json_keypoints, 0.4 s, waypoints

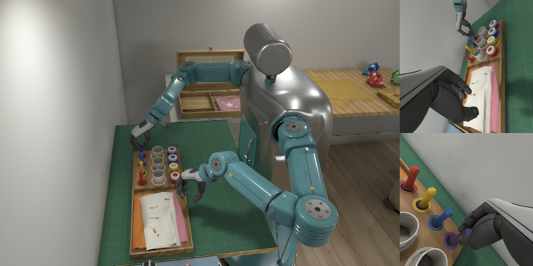R 578 -137 848, 2 -3 -100, 99 17 1, 7, tips 15 35 125, 21 55 126, 4 58 126. L 412 247 927, 12 13 -98, -71 71 0, 30, tips 15 -24 124, 21 -69 125, 4 -69 125. Base. Camera 517 932 1696, -15 -80 -59, -99 15 4
{"right": {"points": [576.0, -133.9, 967.8, 565.2, -139.7, 847.7, 591.5, -135.1, 848.1], "thumb": [15.3, 34.9, 125.0], "index": [21.4, 54.7, 125.6], "middle": [4.5, 58.5, 125.6]}, "left": {"points": [397.5, 231.8, 1045.4, 394.5, 264.5, 927.4, 429.6, 229.3, 927.2], "thumb": [14.6, -24.4, 123.9], "index": [20.9, -69.2, 125.4], "middle": [3.7, -69.2, 125.1]}, "base": [0.0, 0.0, 0.000]}

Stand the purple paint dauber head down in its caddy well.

{"right": {"points": [576.0, -134.6, 960.9, 568.5, -139.1, 840.8, 588.2, -135.7, 841.1], "thumb": [15.7, 40.9, 123.6], "index": [20.6, 51.8, 124.2], "middle": [4.7, 54.6, 123.9]}, "left": {"points": [397.0, 231.3, 1045.6, 395.3, 263.9, 927.5, 430.0, 228.8, 927.6], "thumb": [14.8, -24.4, 123.9], "index": [20.8, -68.0, 125.0], "middle": [3.7, -69.2, 125.0]}, "base": [0.1, -0.2, 0.000]}
